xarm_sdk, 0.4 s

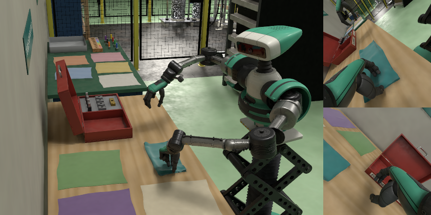R 495 -282 148, 9 0 -100, 98 16 9, 40, tips 15 19 124, 24 74 126, 6 74 125, -10 40 66, -22 39 59. L 515 106 18, 0 0 -100, 2 100 0, 34, tips 15 -22 124, 24 -71 125, 6 -71 125, -10 -41 66, -21 -39 60. Base. Camera 978 1469 951, -26 -87 -41, -96 28 2
right.set_servo_cartesian([494.8, -281.6, 148.2, 175.0, 1.0, 99.0])
right.set_gripper_position(355)
right.move_thumb(14.8, 19.3, 124.3)
right.move_index(23.9, 74.4, 125.6)
right.move_middle(6.2, 74.5, 125.5)
right.move_ring(-9.8, 40.0, 66.0)
right.move_little(-21.6, 39.3, 58.9)
left.set_servo_cartesian([514.7, 105.8, 18.4, -179.9, 0.0, 179.1])
left.set_gripper_position(300)
left.move_thumb(15.0, -22.4, 124.2)
left.move_index(23.7, -71.4, 125.3)
left.move_middle(6.3, -71.4, 125.3)
left.move_ring(-9.7, -40.5, 65.5)
left.move_little(-21.5, -38.7, 59.7)
base.move(0.0, 0.0, 0.0)

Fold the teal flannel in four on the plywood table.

right.set_gripper_position(357)
right.move_thumb(14.9, 19.1, 124.4)
right.move_index(23.9, 74.7, 125.6)
right.move_middle(6.1, 74.5, 125.4)
right.move_ring(-9.8, 40.0, 66.1)
right.move_little(-21.2, 39.6, 58.2)
left.set_servo_cartesian([514.1, 105.7, 12.6, -180.0, 0.0, 179.0])
left.move_thumb(15.1, -22.2, 124.2)
left.move_index(23.7, -71.4, 125.2)
left.move_middle(6.2, -71.4, 125.3)
left.move_ring(-9.7, -40.6, 65.7)
left.move_little(-21.0, -38.8, 59.1)
